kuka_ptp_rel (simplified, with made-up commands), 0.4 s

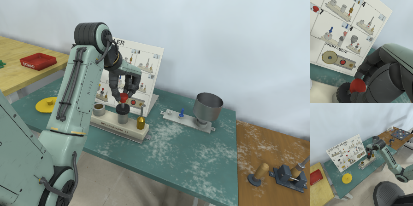R joints -12 5 129 -16 -100 19, 541 61 176, 0 0 -100, 97 -26 0, 26, tips 20 31 148, 31 76 149, 7 76 149, -13 51 68. Torso joints 662. Camera 56 -210 545, 78 23 -58, 36 -93 11

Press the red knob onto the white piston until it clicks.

PTP_REL {A1 -0.02, A2 -0.30, A3 -0.44, A4 0.02, A5 0.68, A6 0.21}
GRIP(11.3)
SET_thumb({thumb_x 0.2, thumb_y 4.4, thumb_z -1.9})
SET_index({index_x -0.6, index_y -2.7, index_z -0.8})
SET_middle({middle_x 0.1, middle_y -2.5, middle_z -0.6})
